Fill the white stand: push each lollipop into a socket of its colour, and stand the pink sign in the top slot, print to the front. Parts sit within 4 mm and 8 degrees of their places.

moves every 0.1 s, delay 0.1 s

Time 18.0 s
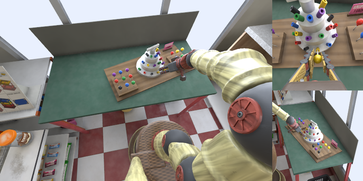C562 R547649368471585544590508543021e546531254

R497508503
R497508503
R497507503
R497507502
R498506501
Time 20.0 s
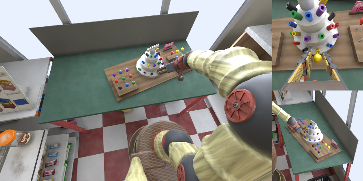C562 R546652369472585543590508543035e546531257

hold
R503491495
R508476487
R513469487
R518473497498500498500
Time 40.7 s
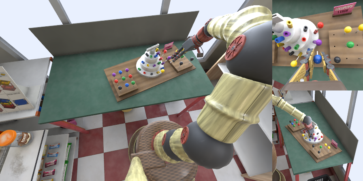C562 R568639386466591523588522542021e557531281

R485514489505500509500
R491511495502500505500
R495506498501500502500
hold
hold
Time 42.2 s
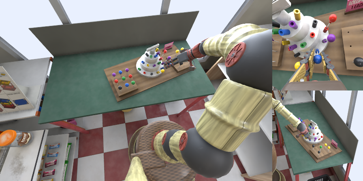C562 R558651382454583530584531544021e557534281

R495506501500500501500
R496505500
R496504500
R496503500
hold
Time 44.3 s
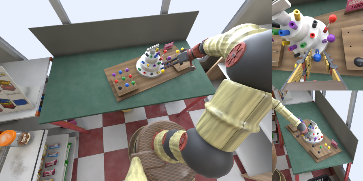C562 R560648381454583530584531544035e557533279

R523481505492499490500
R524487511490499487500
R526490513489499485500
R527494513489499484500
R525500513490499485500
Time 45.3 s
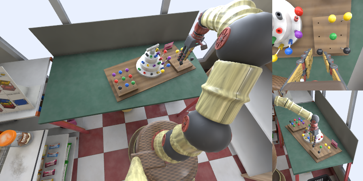C562 R584645389496600497591505541035e559537298

R500526499
R499519498
R499511499
R499504499500500500500
hold
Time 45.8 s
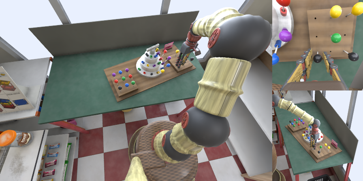C562 R585658390500600495591502541035e560541303

hold
R499499499500500500478
hold
hold
R500498499
hold
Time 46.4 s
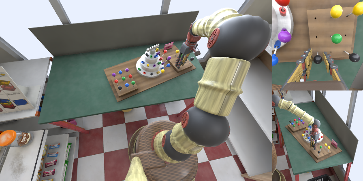C562 R585659390500600495591502541035e560541303

hold
hold
hold
hold
hold
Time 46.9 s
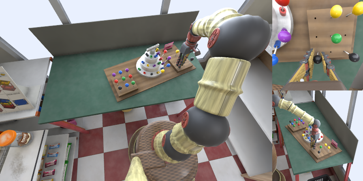C562 R585658390500600495591502541022e560541303

R499491500
R499477500
R498462500502500500500
R494452498506500500500
R488447494508500500500
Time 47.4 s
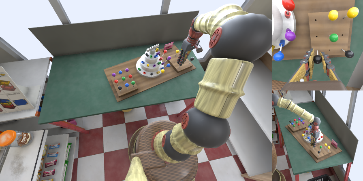C562 R585650390500600496591502541021e559538300

R480449488510500500500
R472455484511500501500
R465462480511500501500
R460472476511500501500
R456484474511500501500
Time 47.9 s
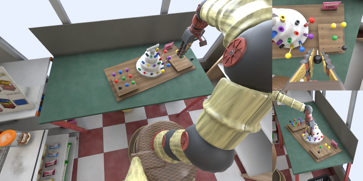C562 R573625384500599515591493541021e550527275

R454496472510500501500
R454507472510500502500
R456516474511499502500
R458524475511499502500
R462529477510500501500
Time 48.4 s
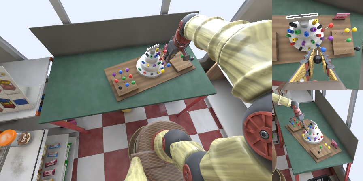C562 R548625371500593536591485538021e545526247

R466532481510500501500
R472532485509499502500
R479528489507499502500
R487522494504499501500
R493515498
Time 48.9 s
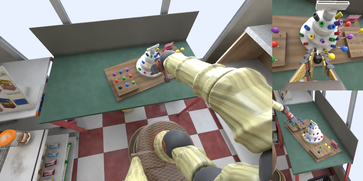C562 R531642362499585552591480535021e548530237

R497507499
hold
hold
hold
R501499500
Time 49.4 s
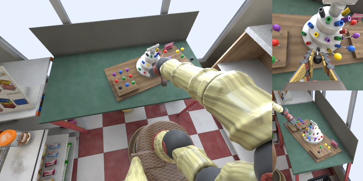C562 R529646361498585553591480536021e548530238

hold
hold
R503499500501501500500
hold
hold
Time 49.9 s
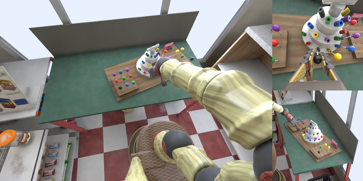C562 R529646361499585553591479535021e548530239

hold
R502502500499499501500
R503506502
R502508504
R501509505
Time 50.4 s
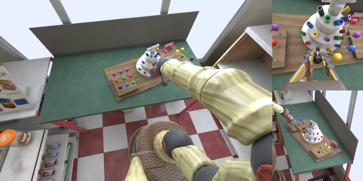C562 R530648362498585553591480536021e547530241

R501508505
R501508504
R501508504
R501507503
R501505503
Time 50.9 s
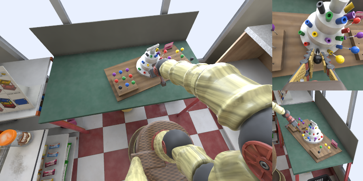C562 R530652365498585553591480536021e546530246

R501505502
hold
hold
R501501500
R501499499
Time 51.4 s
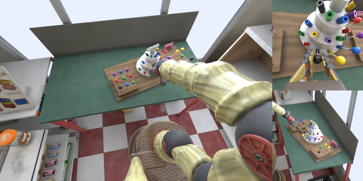C562 R530653366498585553591480536021e546531248

R501498499
hold
hold
R501498499500500500513
hold
hold
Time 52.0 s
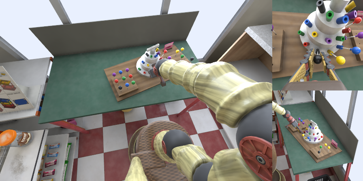C562 R530653365498585552591480536021e546531247

hold
hold
hold
R501491494
R502477485
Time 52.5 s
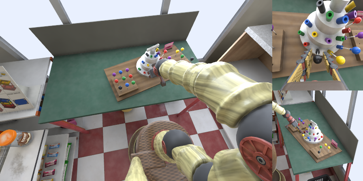C562 R530653364498585552591480536035e546530246

R497469481498500500500
R488472484494500500500
R477481492489500500500
R466488498484500500500
R459494501481500499500
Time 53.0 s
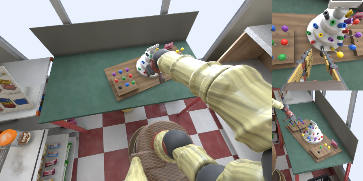C562 R523640358498590543591484538035e548529239

R457497502481500499500
R458500503481500500500
R458502503482500500500
R461506504483500500500
R466508504485500500500
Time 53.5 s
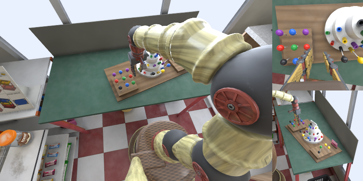C562 R500640359501600510591495541035e540527263

R475509503489499500500
R486508501494500501500
R494506500497500501500
R499502499
hold
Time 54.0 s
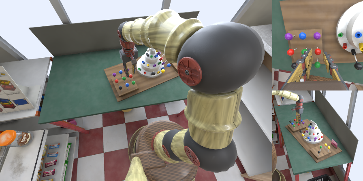C562 R490644361501600495591501541035e532530278

hold
R501508500
R501519500
R502524500
R501523499
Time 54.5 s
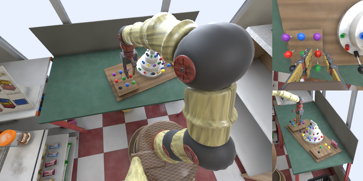C562 R490650361501600495591501541035e531531281

R501519498
R501514499
R501507499
R501501499
hold
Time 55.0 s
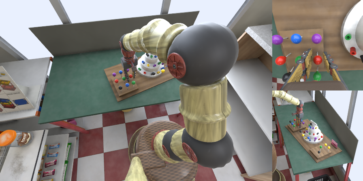C562 R490659361501600495591501541035e529533284

hold
hold
hold
R501498499
hold
hold
R501498499500500500478
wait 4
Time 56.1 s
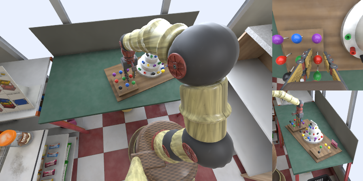C562 R490658361501600495591501541035e529533284

hold
hold
hold
hold
hold
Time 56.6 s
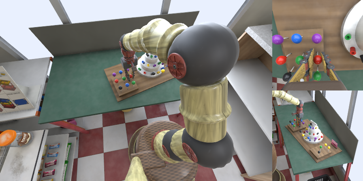C562 R490658361501600495591501541022e529533284

R502491499
R502477499
R505468499503500499500
R510469500508501496500
R515475500512501493500
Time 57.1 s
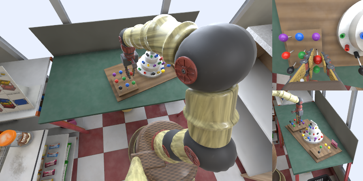C562 R492649361502600498591499541022e531531280

R520482501515501491500
R523489502516501490500
R526494502516501490500
R526498503517501490500
R526502504517501489500
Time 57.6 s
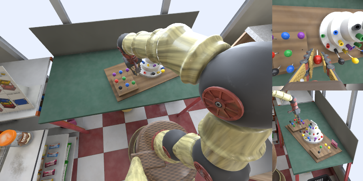C562 R503643362519595526589472535021e537528266

R521506504514501491500
R515508505510501494500
R509507504505500497500
R504503501502500499500
hold
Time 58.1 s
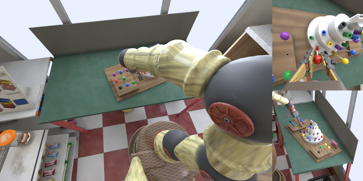C562 R511646365530585543585456528021e538529262

hold
hold
hold
R502502501
R503506503
R504509505
